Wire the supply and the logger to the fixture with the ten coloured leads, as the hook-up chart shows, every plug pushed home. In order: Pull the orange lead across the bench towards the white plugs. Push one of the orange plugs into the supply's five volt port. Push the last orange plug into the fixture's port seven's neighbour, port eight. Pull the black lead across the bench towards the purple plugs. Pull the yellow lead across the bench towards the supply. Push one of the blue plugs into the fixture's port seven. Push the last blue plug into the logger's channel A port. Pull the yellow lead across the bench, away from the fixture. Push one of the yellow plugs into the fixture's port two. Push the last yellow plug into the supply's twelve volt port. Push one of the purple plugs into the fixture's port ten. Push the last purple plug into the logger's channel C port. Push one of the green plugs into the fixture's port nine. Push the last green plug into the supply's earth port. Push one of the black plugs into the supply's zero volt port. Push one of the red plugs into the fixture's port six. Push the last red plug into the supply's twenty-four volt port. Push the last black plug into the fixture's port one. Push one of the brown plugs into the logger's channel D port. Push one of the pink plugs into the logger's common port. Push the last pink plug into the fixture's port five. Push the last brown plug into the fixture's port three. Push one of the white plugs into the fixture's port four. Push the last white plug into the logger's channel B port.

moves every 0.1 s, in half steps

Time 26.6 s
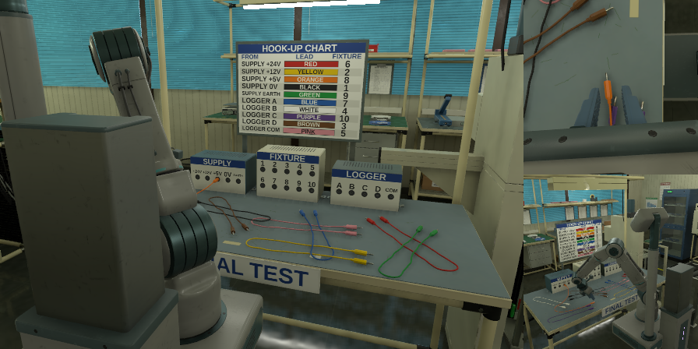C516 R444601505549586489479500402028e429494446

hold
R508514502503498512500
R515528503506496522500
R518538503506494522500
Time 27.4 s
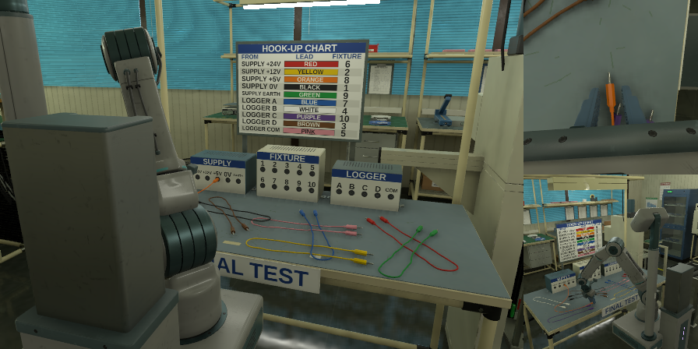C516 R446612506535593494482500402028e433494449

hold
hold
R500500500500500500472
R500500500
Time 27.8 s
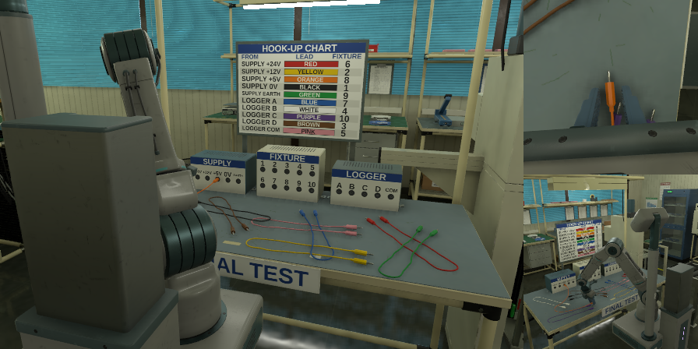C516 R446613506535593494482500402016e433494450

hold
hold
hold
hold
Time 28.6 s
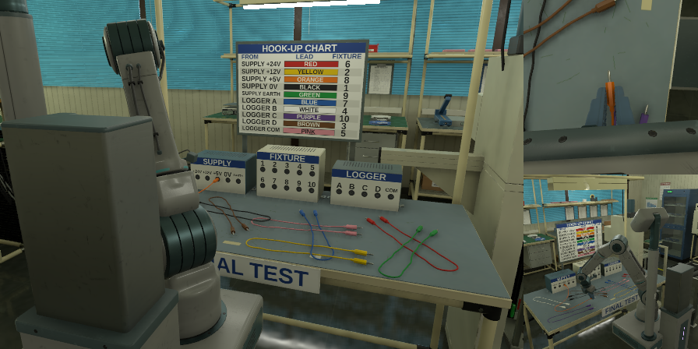C516 R447601507535594495485500401010e437490444

R552432537501472497500
R581466559501456495500
R598494573500446493500
R600504576500444493500
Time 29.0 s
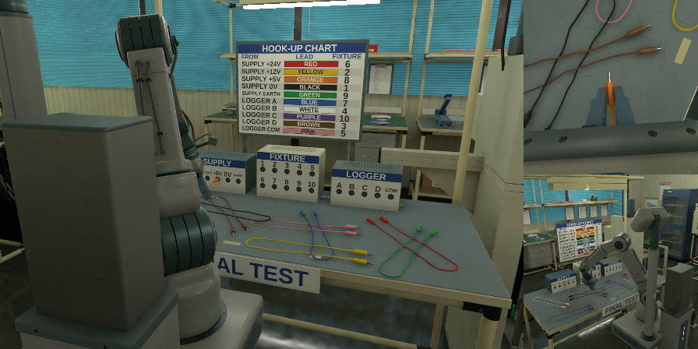C516 R463594519538592506516500401010e443488443

R603504577503442494500
R603504577503442494500
R602504575503442494500
R602506575503442494500
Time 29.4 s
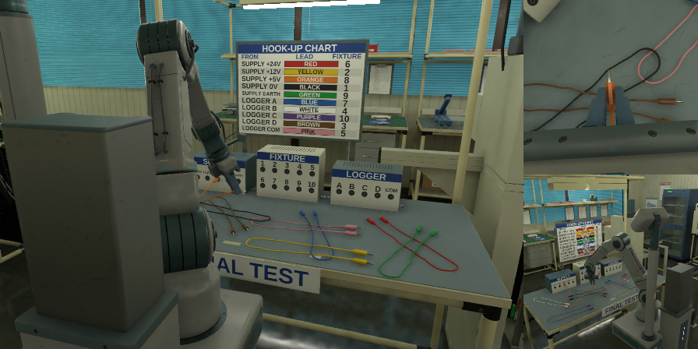C516 R484595534536591523554499416010e451490450

R603506577506442494500
R603506577507444496500
R603504577507444496500
R602504575508444498500
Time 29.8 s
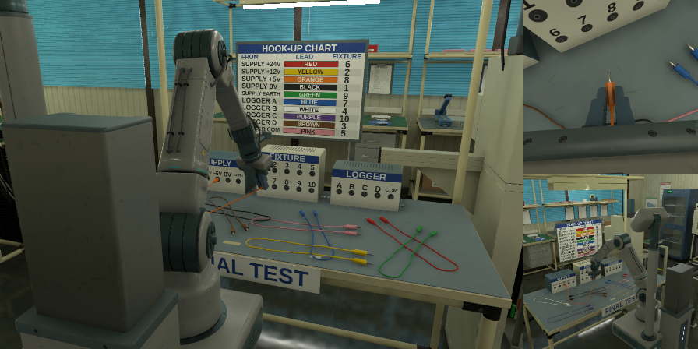C516 R505596550527588538583499444010e468493457

R595512572506446499500
R585522566506452499500
R555536547506470499500
R524542525504486500500
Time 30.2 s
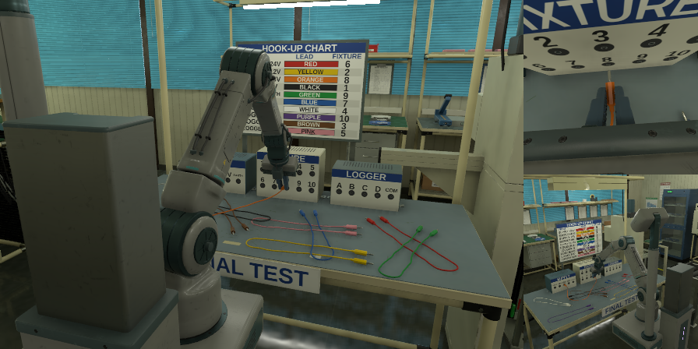C516 R520602561515587547595500469010e490502462

R502530511
hold
hold
hold
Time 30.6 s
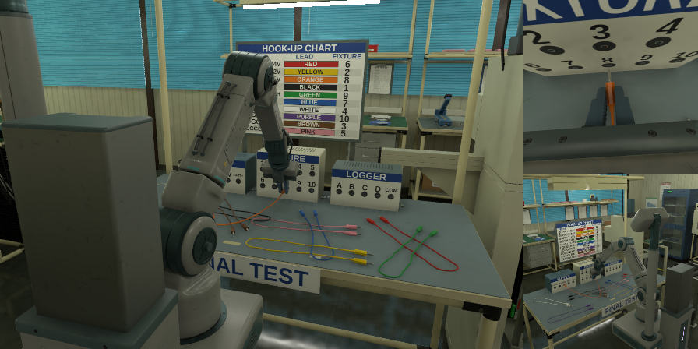C516 R520604562515587548595500470010e492504464

hold
R500500500
hold
R501502502498502501500
R502502503498504501500
R504502511
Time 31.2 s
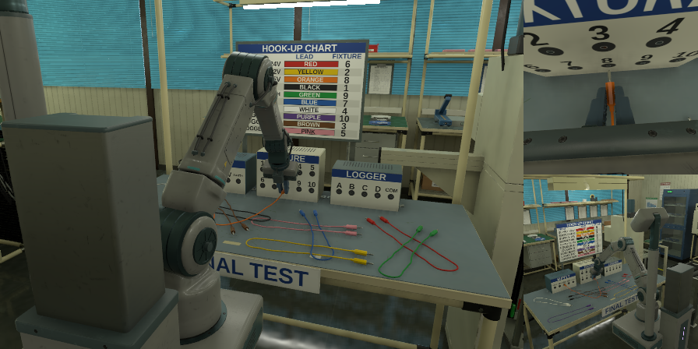C516 R520605562515587547595500469010e492504464

R506500518
R509500523
R508500525
R510500529
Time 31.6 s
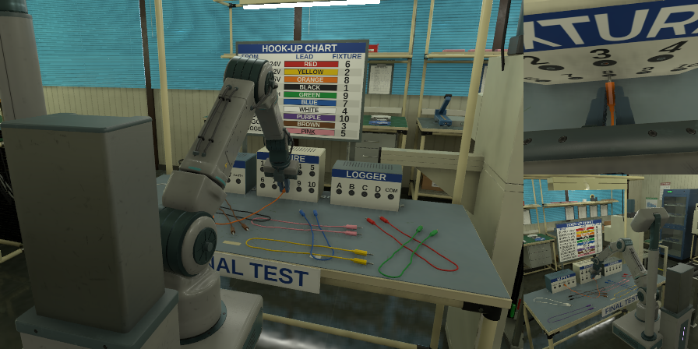C516 R521604566515587546595500468010e493507467

R510500529
R508500525
hold
R501500506
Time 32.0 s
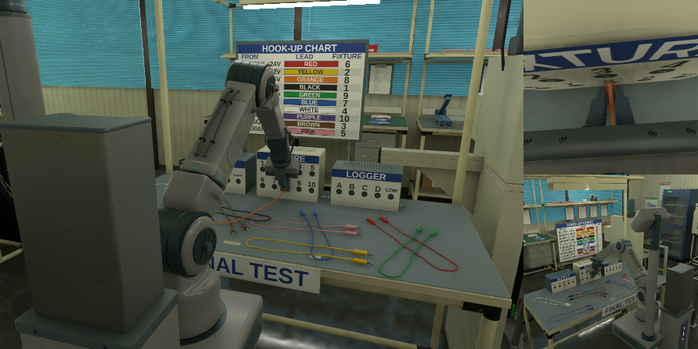C516 R522604567515588545595500468010e493509468

R499500498
R500500496
R500500496
hold
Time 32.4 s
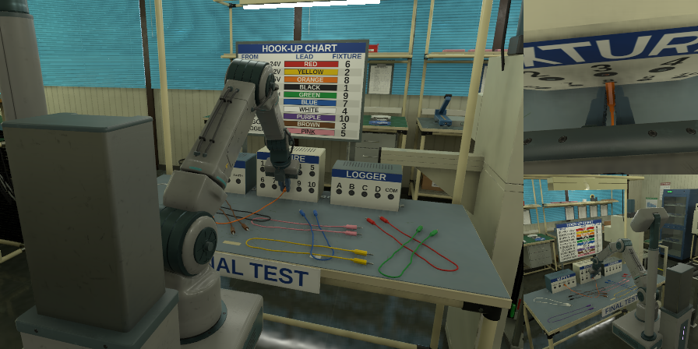C516 R522605567516587547595500468010e493508468

hold
R498500497500500500518
hold
hold
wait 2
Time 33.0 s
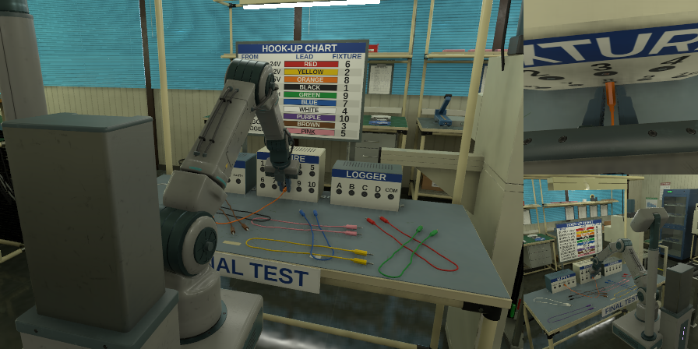C516 R522605567516587547595500468028e493508468

hold
R502500499
hold
R498488492
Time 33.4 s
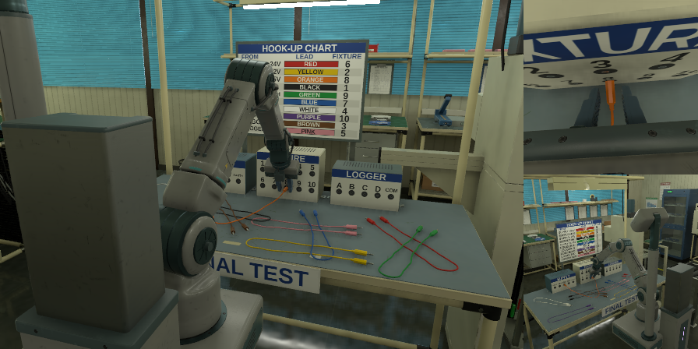C516 R522605567515587547595500468028e493508467

R491468477
R482456453498512501500
R471458431492532502500
R460474419487552505500
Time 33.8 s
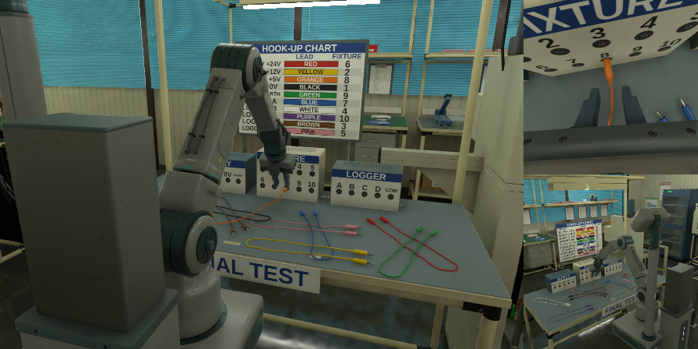C516 R517597556521589541589500455028e486500461

R459490417486564508500
R461500416487570510500e429478486
R460504419486572513500
R459504417487574514500
